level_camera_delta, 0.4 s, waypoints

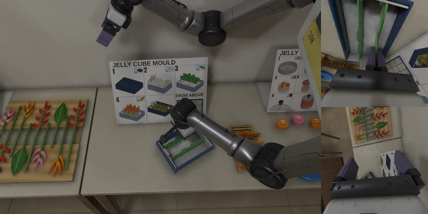R -195 501 673, -60 78 -16, -3 17 99, 94. L 76 863 484, 4 100 2, -53 0 85, 2. Base. Camera 960, -1 81 59, 100 2 0

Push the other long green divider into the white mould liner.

R500500500 L500516500498500502498 B500500500
